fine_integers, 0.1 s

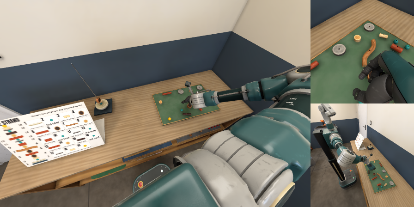R 406 -425 96, 44 25 -86, 19 -97 -18, 11, tips 15 29 124, 16 65 126, 6 44 74, -10 40 66, -22 39 59. Base. Head -28 55. Camera 116 -39 688, 51 -26 -82, -46 -89 0
40620,-42475,9642,-28296,-2095,-6947,1074,1513,2853,12434,1563,6497,12582,592,4356,7449,-1018,4006,6612,-2169,3857,5949,0,0,0,-4814,9554

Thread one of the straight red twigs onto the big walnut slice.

37791,-47616,9389,-29467,-1540,-6469,1077,1519,2832,12450,1519,6579,12554,597,4391,7434,-977,4013,6612,-2149,3854,5949,-2,-4,-2,-4804,9551
